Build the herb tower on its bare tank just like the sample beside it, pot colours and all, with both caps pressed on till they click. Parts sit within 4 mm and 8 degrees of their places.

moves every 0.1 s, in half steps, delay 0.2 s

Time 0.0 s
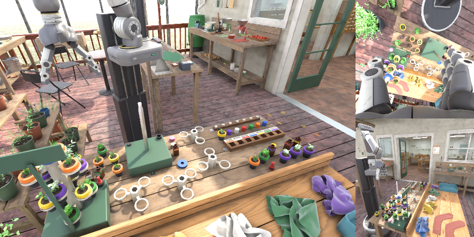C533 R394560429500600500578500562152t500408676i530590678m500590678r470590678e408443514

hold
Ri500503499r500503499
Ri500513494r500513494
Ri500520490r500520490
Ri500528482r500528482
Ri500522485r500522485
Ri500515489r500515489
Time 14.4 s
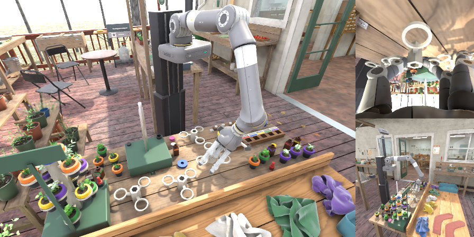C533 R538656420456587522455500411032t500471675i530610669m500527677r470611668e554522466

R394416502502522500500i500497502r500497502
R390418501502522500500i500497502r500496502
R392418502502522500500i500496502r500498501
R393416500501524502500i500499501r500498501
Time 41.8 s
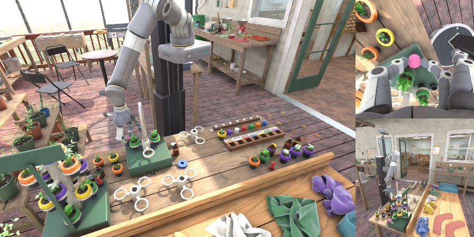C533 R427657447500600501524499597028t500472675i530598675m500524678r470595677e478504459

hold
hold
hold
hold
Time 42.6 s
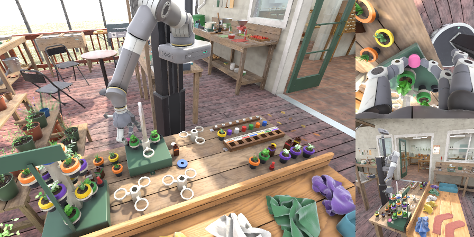C533 R427659448500600500524500597028t500472675i530598675m500524678r470595677e477505459

R500512500
R500512502
R500508502
R500504500
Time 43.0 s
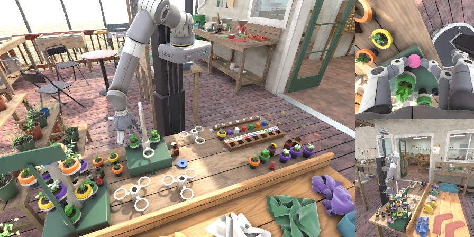C533 R427662448500600500524500597028t500472675i530598675m500524678r470595677e476508459

hold
hold
Rt500507498m500490497
R500502500t500502499m500497499
Rt500499500m500501500
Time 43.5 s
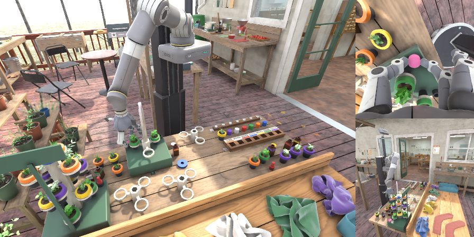C533 R427663448500600500524500597028t500472675i530598675m500524678r470595677e476509459

Rt500498500m500502500
Rt500497500m500503500
Rt500496500m500503500
hold
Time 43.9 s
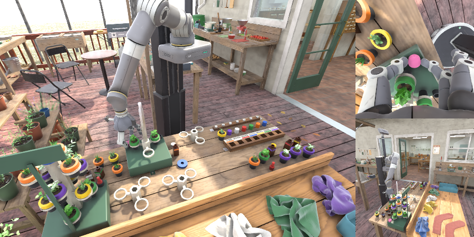C533 R427663448500600500524500597032t500471675i530598675m500526678r470595677e475509459

R500498500t500499500i500512493m500503500r500514493
R500490500t500499500i500519488r500517491
R500480500t500503500i500525482m500496500r500528481
R502476500t500504500
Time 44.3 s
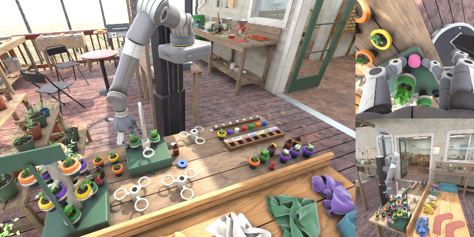C533 R427663448500600500524500597038t500467675i530600674m500529678r470597675e475509459

R500476500
R500482500t500504500m500495500
R500490500t500504500m500495500r500501499
R500494500t500504500
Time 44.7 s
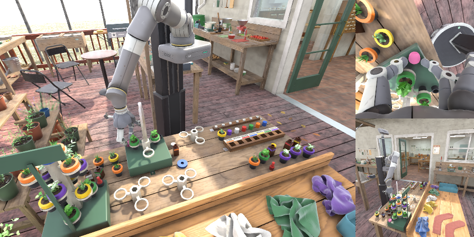C533 R427658448500600500524500597032t500470675i530623658m500525678r470623658e477505459

R500496500t500504500m500495500
R502500500t500504500m500495500
R502504500t500504500m500495500
R500506500t500504500m500495500
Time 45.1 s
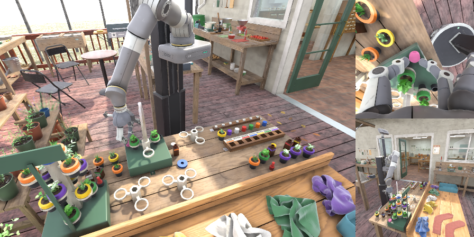C533 R427657448500600500524500597023t500474675i530624657m500520678r470624657e478504460

R500506500500500502500t500504500m500495500
R500504500t500504500m500495500
R500504500t500504500m500495500
R500508500t500504500m500495500
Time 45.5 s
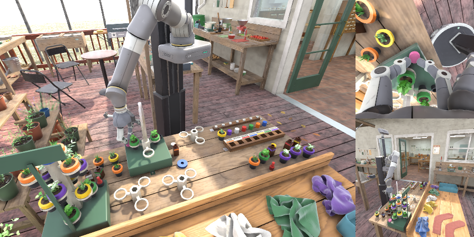C533 R427658447500600500524500597013t500479675i530624657m500515678r470624657e478504459

R500512500t500504501m500495500
R500514500t500504501
R500514500t500504500
R500520498t500502499m500498499
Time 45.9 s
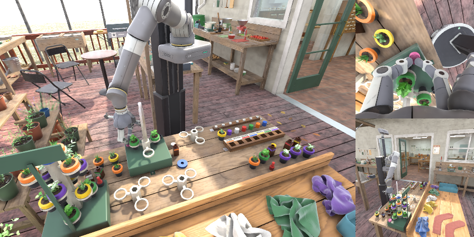C533 R427660448500600500524500597002t500483676i530624657m500509678r470624657e477506459

R500524498t500505497i500496503m500493497r500496503
Rt500506497i500494505m500492497r500493506
Ri500493506m500491498r500493506
Rt500506498i500493505m500492498r500492506
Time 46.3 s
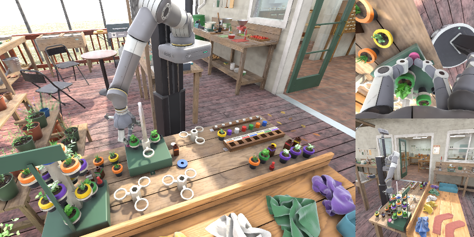C533 R427660448499600499524501597000t500484676i530624657m500507676r470624658e477506459

Rt500507498i500492506m500491498r500492506
R501516502
R501494502t500498500i500499501m500503501r500500501
R501468502502500499500t500482501i500507495m500523503r500508494
